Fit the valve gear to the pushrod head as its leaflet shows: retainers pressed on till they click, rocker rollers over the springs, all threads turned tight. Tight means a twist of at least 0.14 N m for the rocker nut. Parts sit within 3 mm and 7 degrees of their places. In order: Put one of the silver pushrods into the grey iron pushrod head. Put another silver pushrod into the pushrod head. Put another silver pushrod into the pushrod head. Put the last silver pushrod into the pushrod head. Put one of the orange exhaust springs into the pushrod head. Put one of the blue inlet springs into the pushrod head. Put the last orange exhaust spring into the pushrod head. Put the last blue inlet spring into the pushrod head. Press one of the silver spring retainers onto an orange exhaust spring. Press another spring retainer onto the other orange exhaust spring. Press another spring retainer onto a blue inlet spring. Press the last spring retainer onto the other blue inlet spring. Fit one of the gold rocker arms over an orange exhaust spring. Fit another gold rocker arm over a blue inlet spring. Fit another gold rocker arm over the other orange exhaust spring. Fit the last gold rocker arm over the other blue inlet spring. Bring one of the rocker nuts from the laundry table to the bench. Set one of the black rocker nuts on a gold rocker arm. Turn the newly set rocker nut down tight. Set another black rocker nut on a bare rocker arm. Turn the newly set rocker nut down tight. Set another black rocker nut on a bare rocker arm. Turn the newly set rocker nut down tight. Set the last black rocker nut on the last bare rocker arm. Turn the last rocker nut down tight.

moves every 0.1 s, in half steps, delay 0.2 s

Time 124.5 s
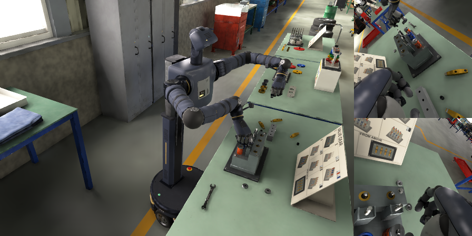C532 R589699514500600500546500411024t517520607i516575608m506543575r490540566l479539560e519642484 L659682622500600500547500588011t518471606i517434608m507456574r491459566l479461559e630644705

R506554414500432500500e408524493
R506560414500434498500e428522499
R506570416500436498500e450520500
R505582428500444498500e476524501
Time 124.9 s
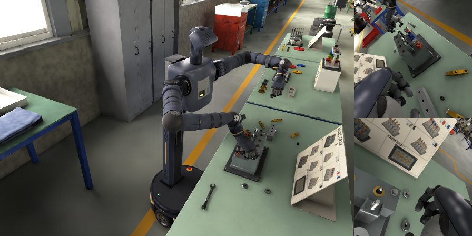C532 R591708495498600500582501443025t517519606i516575608m506543575r490540566l479539560e498645481 L659682621500600500547500588011t518471606i517434608m507456574r491459566l479461559e629643705

R502590448500460496500e502526500
R502586468500476496500e514528500 Le498500500
R502568486
R500544496500498500500
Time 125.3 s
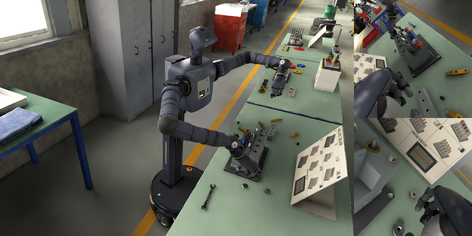C532 R592726481500600500597500477025t517519606i516575608m506543575r490540566l479539560e493649481 L659682621500600500547500588011t518471606i517434608m507456574r491459566l479461559e630643705

R498520500
hold
hold
R498512498
